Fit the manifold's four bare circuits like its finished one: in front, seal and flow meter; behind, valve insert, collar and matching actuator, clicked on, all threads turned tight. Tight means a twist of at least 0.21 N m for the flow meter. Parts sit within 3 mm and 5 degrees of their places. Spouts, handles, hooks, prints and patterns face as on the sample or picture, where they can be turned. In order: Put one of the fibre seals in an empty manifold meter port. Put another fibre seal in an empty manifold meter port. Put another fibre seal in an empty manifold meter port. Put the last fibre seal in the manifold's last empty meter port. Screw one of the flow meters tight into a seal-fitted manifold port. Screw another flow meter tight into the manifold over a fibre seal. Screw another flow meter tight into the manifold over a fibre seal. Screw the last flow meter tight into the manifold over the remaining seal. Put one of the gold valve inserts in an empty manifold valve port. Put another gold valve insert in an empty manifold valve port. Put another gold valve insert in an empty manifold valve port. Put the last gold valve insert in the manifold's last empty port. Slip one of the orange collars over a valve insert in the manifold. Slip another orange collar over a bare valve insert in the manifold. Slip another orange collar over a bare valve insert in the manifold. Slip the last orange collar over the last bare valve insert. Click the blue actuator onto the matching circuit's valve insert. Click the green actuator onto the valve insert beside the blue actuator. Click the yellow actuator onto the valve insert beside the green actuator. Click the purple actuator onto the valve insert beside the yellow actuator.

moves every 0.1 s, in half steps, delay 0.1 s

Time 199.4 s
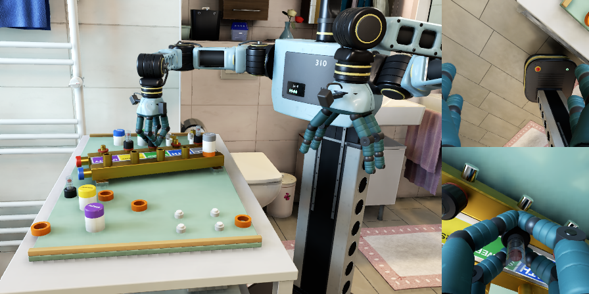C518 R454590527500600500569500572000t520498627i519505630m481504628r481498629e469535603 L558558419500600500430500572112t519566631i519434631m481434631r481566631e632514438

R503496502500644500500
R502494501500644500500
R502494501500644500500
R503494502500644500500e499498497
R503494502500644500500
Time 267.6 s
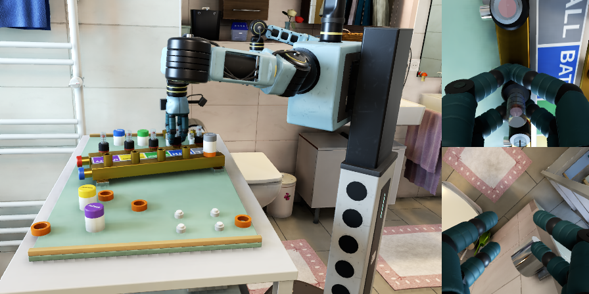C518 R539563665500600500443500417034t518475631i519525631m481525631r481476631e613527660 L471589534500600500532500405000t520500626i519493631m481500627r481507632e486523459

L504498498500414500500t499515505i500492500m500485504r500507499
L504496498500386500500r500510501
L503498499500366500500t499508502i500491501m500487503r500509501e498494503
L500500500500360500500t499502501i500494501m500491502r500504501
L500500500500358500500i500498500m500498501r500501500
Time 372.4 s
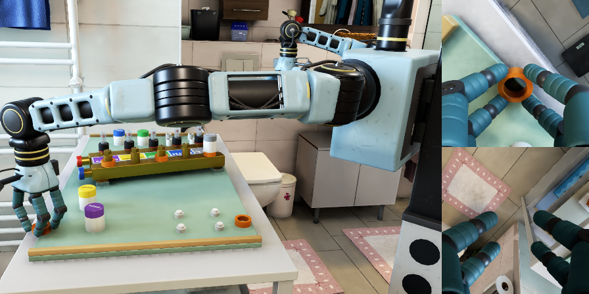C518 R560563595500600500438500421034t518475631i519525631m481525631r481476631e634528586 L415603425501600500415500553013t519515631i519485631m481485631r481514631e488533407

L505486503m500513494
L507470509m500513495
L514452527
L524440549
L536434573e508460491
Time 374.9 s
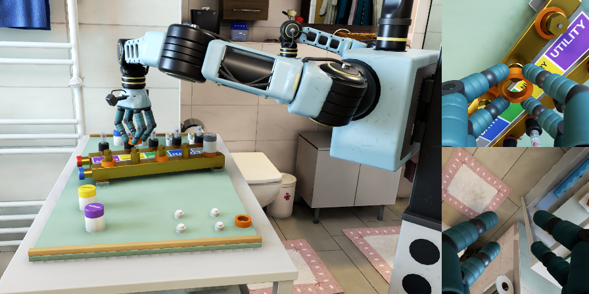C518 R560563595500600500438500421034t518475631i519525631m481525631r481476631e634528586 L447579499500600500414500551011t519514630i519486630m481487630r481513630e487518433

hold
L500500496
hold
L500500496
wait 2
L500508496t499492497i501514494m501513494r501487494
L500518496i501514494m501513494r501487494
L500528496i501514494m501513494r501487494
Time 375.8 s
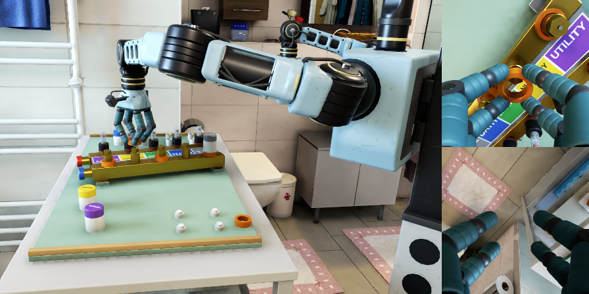C518 R560563595500600500438500421034t518475631i519525631m481525631r481476631e634528586 L447579498500600500414500551011t519514630i519486630m481487630r481513630e487518433

L500532496i501514494m501512495r501487494
L502534497i501514494m501512495r501487494
L501532498i501514494m501512495r501487494
L503532499i501514494m501512495r501487494
L502536497i501514494m501513495r501487495
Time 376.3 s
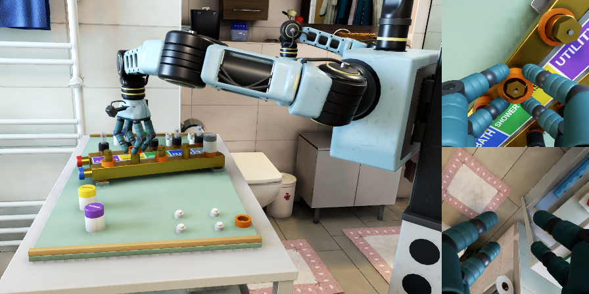C518 R561563595500600500438500421034t518475631i519525631m481525631r481476631e634528586 L447586498500600500414500551011t519514630i519486630m481487630r481513630e487520433

L499532497i501514494m501513495r501487495
L502526497i502514494m502513495r502487495
L502518497i502514494m502513495r502487495
Li502514494m502513495r502487495
Li502514494m502513495r502487495
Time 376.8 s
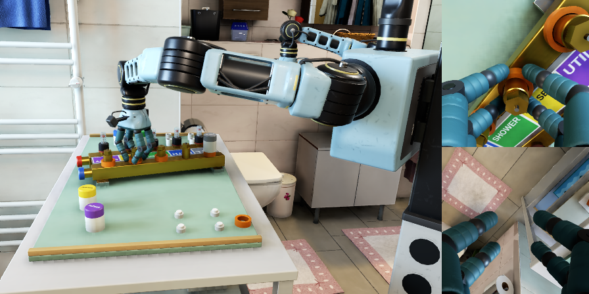C518 R560563595500600500438500421034t518475631i519525631m481525631r481476631e634528586 L447592498500600500414500551011t519514630i519486630m481487630r481514630e486523433

Li502514495m502513495r502487495
Li502514495m502513495r502487495
Li502514494m502513494r502487494
Lt499496499i501507498m501506498r501493498
Lt500499500i500500499m500500499r500500501
Lt500502500i500498500m500498500r500502500
Lt500504500i500496500m500496500r500504500
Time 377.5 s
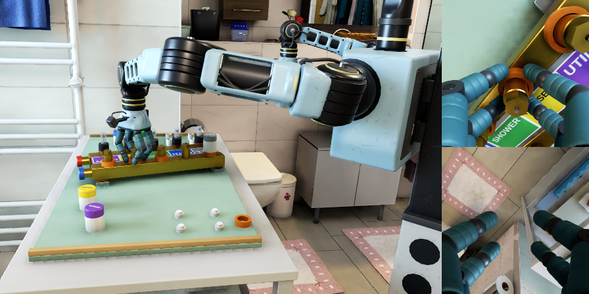C518 R560563595500600500438500421034t518475631i519525631m481525631r481476631e634528586 L447592498500600500414500551013t519515630i519485631m481486630r481515631e486523433

L501492498i500496500
L501478498
L501456498m500498500r500502500
L502430497t500501500i500498500m500498500
L502414497t500502500m500497500r500502500
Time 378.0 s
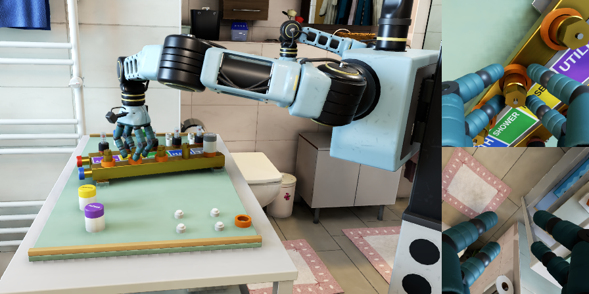C518 R560563595500600500438500421034t518475631i519525631m481525631r481476631e634528586 L447588498500600500414500551021t519518630i519481631m481482630r481519631e486522433

L502410497i500498500
L501422498t500502501m500498501
L503440499r500501501
L501460498
hold
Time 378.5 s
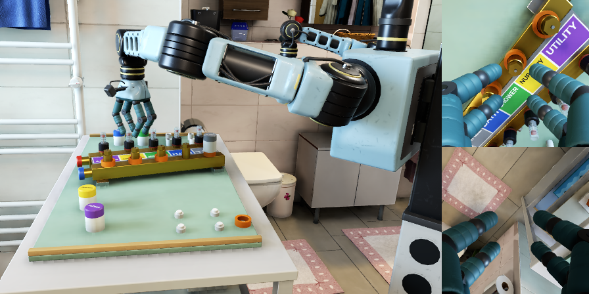C518 R560563595500600500438500421034t518475631i519525631m481525631r481476631e634528586 L447572498500600500414500551026t519521631i519479631m481479631r481521631e488516432

Lr500501500
hold
hold
hold
B501497505
B502493513
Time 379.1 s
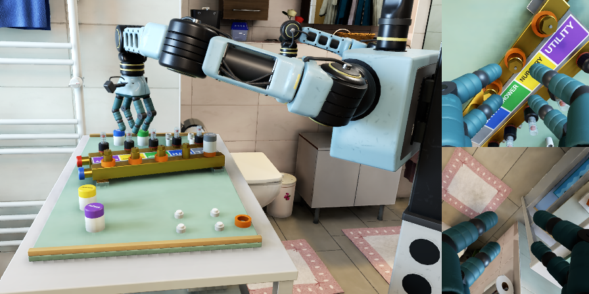C518 R560563595500600500438500421034t518475631i519525631m481525631r481476631e634528586 L447570498500600500414500551026t519521631i519479631m481479631r481522631e488515432

B504489523
B506484531
B508480540
B509476548
B510472555
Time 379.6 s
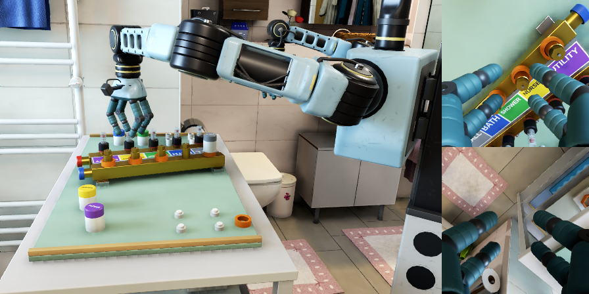C518 R548563597500600500448500415034t518475631i519525631m481525631r481476631e624528595 L446570488500600500409500541026t519521631i519479631m481479631r481522631e493515429

L503498499 B512469562
Le500494507 B513467568
B514464572
B515462576
B516461579
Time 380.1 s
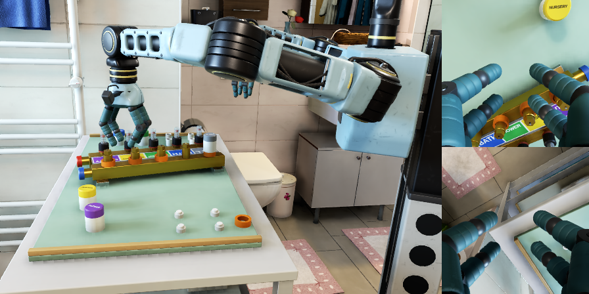C518 R520563597500600500471500404034t518475631i519525631m481525631r481476631e596528614 L449570466500600500401500517026t519521631i519479631m481479631r481522631e509515421

B517461580
B517460580
B516460580
B515461578
B515463575
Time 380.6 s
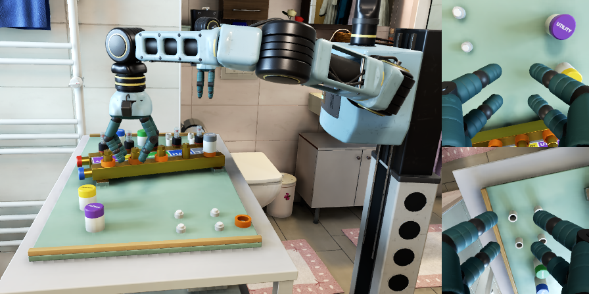C518 R487564589500600500501500400034t518475631i519525631m481525631r481476631e555528627 L459570442500600500401500486026t519521631i519479631m481479631r481522631e530514417

B515465572
B514467567
B512470561
B510473554
B508476547
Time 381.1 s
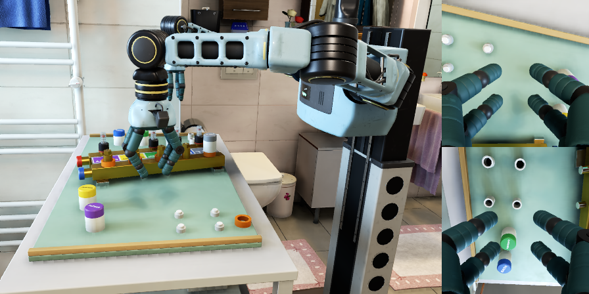C518 R463564574500600500526500404034t518475631i519525631m481525631r481476631e517528628 L473571425500600500408500462026t519521631i519479631m481479631r481522631e548514419

B507480539
B506485531
B504489522
B502494512
hold
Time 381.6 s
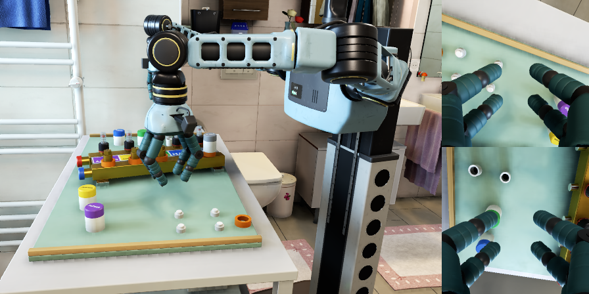C518 R453564565500600500538500408034t518475631i519525631m481525631r481476631e498528624 L481571418500600500413500451026t519521631i519479631m481479631r481522631e558514421

hold
hold
hold
hold
hold
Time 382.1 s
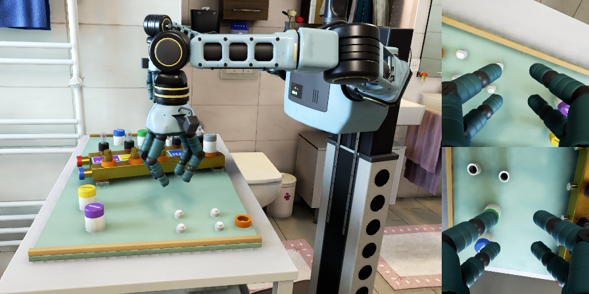C518 R453563564500600500538500408034t518475631i519525631m481525631r481476631e497528624 L481570418500600500413500450026t519521631i519479631m481479631r481522631e558514422

hold
L515502506t500501500i500499501m500499500r500501500
L530508516
L552518531
L572526543i500499500
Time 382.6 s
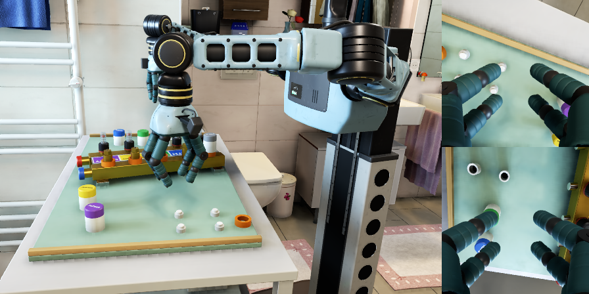C518 R453563564500600500538500408034t518475631i519525631m481525631r481476631e497528624 L484571419500600500413499450028t519522631i519478631m481478631r481522631e560514420

L591534554501498498500
L601540561
L608546565503496499500
L608548565
L600550559e564516478
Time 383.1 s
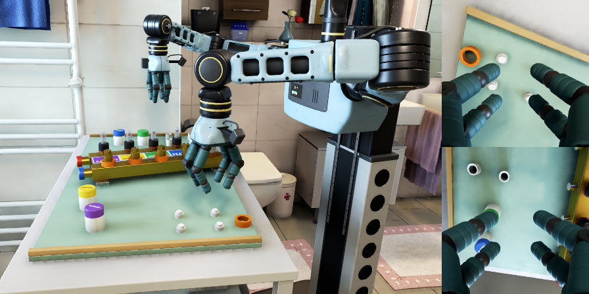C518 R453563564500600500538500408034t518475631i519525631m481525631r481476631e497528624 L502579431499600499414499449029t519522631i519477631m481478631r481523631e575516412

L586548551501498498500
L564544538
L543538526
L524524514
L512512507
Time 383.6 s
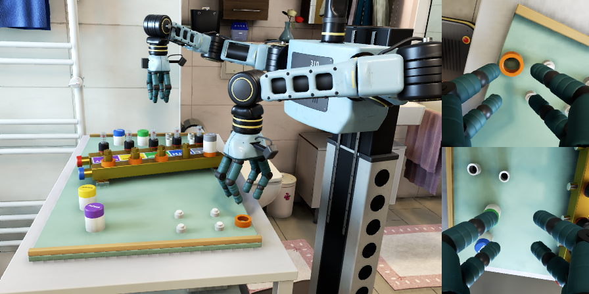C518 R453563564500600500538500408034t518475631i519525631m481525631r481476631e497528624 L517589439499600500415499448029t519522631i519477631m481478631r481523631e586519409

hold
hold
hold
L500512500
L500526500
L500542500
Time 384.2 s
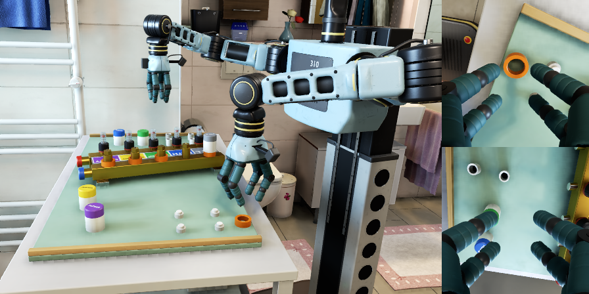C518 R453563564500600500538500408034t518475631i519525631m481525631r481476631e497528624 L517590440500600500415500448029t519522631i519477631m481478631r481523631e586520409

L503552499
L503550499
L504542500
L502532501
L502526501
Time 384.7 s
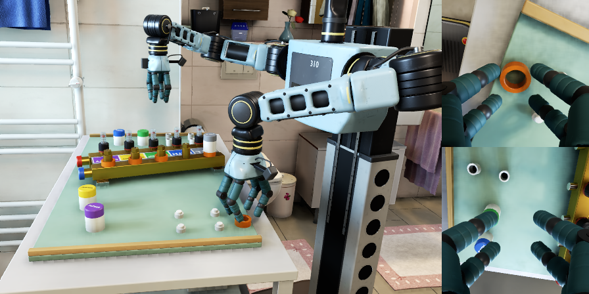C518 R453563564500600500538500408034t518475631i519525631m481525631r481476631e497528624 L517600439500600500415500448029t519522631i519477631m481478631r481523631e584523409

L502516501
hold
hold
hold
L502500501t500494500i500505500m500506500r500495500
hold
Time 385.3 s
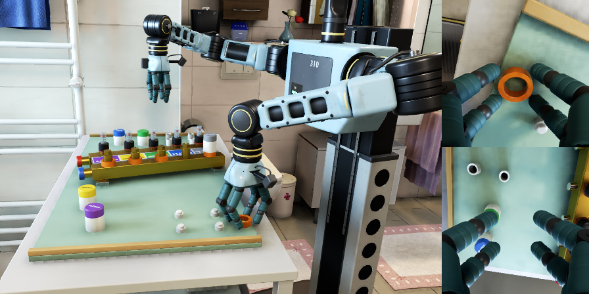C518 R453563564500600500538500408034t518475631i519525631m481525631r481476631e497528624 L517603440500600500415500448029t519522631i519477631m481478631r481523631e583524409

Lt500494500i500505500r500495500
Lt500495500i500505500m500506500r500495500
Li500505500r500495500
Lt500497498i500504498m500505498r500496498
Lt500493497i500510496m500510496r500491496
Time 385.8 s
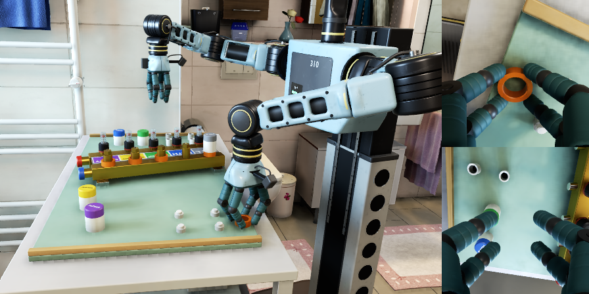C518 R453563564500600500538500408034t518475631i519525631m481525631r481476631e497528624 L517603440500600500415500448016t519515632i519483632m481484632r481516631e583524409

L502498501t500489495i500515493m500516493r500485493
L500486504t499492497i500512495m500513495r500488495
L497474512t499495498i500508497m500510496r500491497
L485458533500502500500e476478509
L473448556e455470517
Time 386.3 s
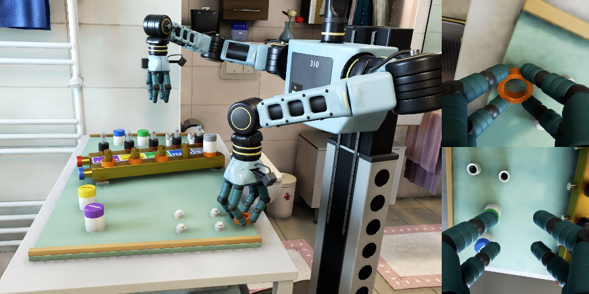C518 R453563564500600500538500408034t518475631i519525631m481525631r481476631e497528624 L517602440500600500415500448010t519512630i519486630m481486631r481515630e583523409

L460444579500504500500e432462527
L453444595500504500500
L449446605502506501500i500508497m500511495r500489496
L446450610502508501500t499493497i500510496m500512494r500488495
L445452612502510501500t499492497i500512496m500514494r500486494
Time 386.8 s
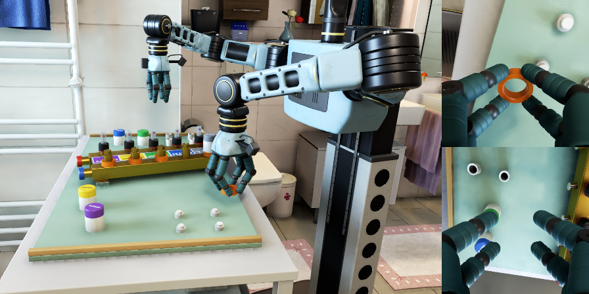C518 R453563564500600500538500408034t518475631i519525631m481525631r481476631e497528624 L509591456500600499413500450011t519513630i519486630m481486631r481515630e570516414

L445456612502510501500i500512495
L445460612502510501500m500515494r500486494
L446462614502510501500
L446464614502510501500e422484588
L444468613502510501500
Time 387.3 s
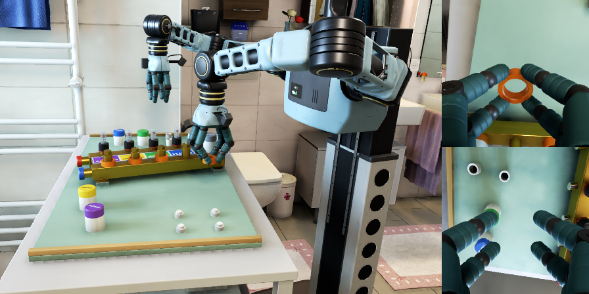C518 R453563564500600500538500408034t518475631i519525631m481525631r481476631e497528624 L497582479500600500410500456010t519513630i519486630m481486630r481515630e552512428

L444472613501508503500
L445478612501506503500
L450486603501504503500
L457496588502504501500
L469510563
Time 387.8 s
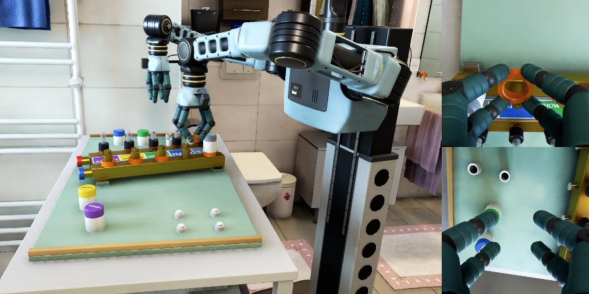C518 R453564565500600500538500408034t518475631i519525631m481525631r481476631e497528624 L485576503501600500408500461010t519513630i519486630m481486630r481515630e538511449

L480518537
L490516517
L497510505t499496499i500507498m500510496r500491497
hold
hold
